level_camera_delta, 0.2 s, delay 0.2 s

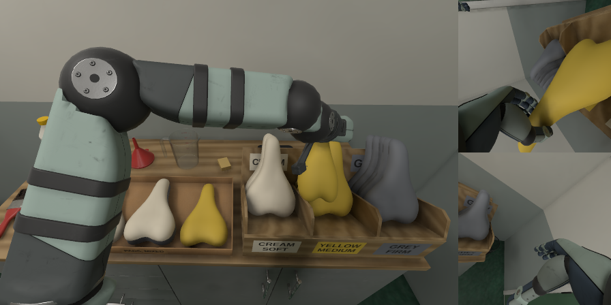R 531 207 117, 1 100 0, 74 -1 67, 81, tips 13 -10 103, 18 89 104, 3 90 105, -11 90 102. L 230 302 410, 2 62 79, -100 -1 4, 29, tips 13 -12 104, 18 -55 105, 4 -53 104, -10 -52 101. Base. Head 23 41. Camera 1547, 0 66 75, 100 0 0

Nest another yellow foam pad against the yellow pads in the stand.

R501500500 L581502508515501500484t501481496i499511496m500505498r500501500 B500500500
